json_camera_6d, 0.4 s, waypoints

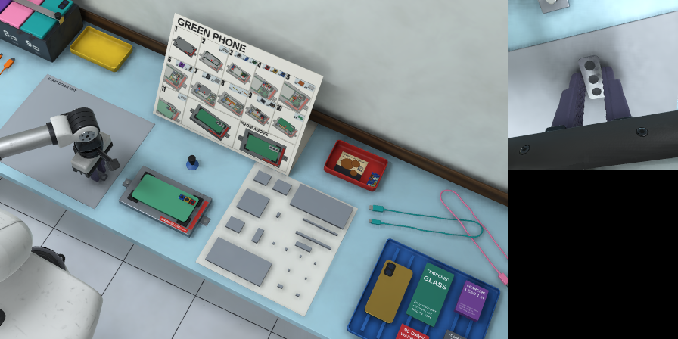R -409 8 1847, -3 51 86, -46 76 -46, 20. Base. Camera 1627, 4 -50 -86
{"arm": {"position": [-0.409, 0.008, 1.847], "rotation": [0.889, 0.408, -0.206, -0.456, 0.759, -0.464], "gripper": 0.020}, "base": [0.000, 0.000, 0.000]}

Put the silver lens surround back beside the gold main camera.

{"arm": {"position": [-0.383, -0.001, 1.816], "rotation": [0.889, 0.408, -0.206, -0.456, 0.760, -0.463], "gripper": 0.018}, "base": [0.000, 0.000, 0.000]}
